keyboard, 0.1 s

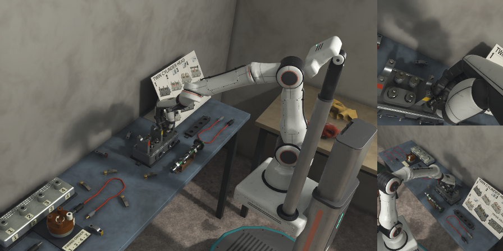R -5 1177 1586, 1 100 0, -67 0 74, 11, tips 21 52 176, 34 85 177, 9 84 178, -14 61 80, -31 60 72. Base. Camera 2146, 5 59 81, 100 -9 0

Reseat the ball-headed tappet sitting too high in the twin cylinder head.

> a1 f3 x11
